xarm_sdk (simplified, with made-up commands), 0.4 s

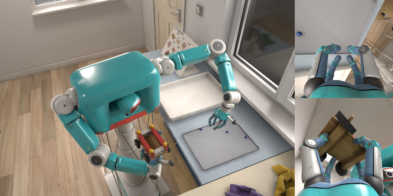R 384 0 363, 0 0 100, -100 0 0, 93, tips 0 -53 123, 39 0 123, 0 53 123, -41 0 124. L 311 450 143, -5 -34 -94, 79 -58 18, 25, tips 0 19 123, 19 0 123, 0 -20 123, -19 0 123. Base. Camera 919 -254 1203, -66 31 -68, 48 88 -6
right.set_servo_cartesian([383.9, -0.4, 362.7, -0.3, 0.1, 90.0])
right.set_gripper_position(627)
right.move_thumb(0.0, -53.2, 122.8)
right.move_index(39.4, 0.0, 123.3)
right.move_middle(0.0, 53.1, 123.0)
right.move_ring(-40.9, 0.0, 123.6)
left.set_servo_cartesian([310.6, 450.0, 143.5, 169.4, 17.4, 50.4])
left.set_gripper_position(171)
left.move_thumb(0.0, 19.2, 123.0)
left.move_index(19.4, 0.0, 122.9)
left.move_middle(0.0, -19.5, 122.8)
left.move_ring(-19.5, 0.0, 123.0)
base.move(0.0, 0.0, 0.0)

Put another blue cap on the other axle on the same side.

right.set_servo_cartesian([383.8, -0.4, 363.2, -0.3, 0.1, 90.0])
right.set_gripper_position(529)
right.move_thumb(0.0, -12.2, 113.8)
right.move_index(-9.6, 4.0, 94.3)
right.move_middle(0.0, -1.9, 102.9)
right.move_ring(8.1, 4.0, 93.6)
left.set_servo_cartesian([312.8, 555.0, 89.8, 178.8, 1.9, 49.0])
left.move_thumb(0.0, 19.3, 123.0)
left.move_index(18.9, 0.0, 122.7)
left.move_middle(0.0, -19.0, 123.1)
left.move_ring(-19.0, 0.0, 123.1)
base.move(-0.1, 0.1, 0.0)
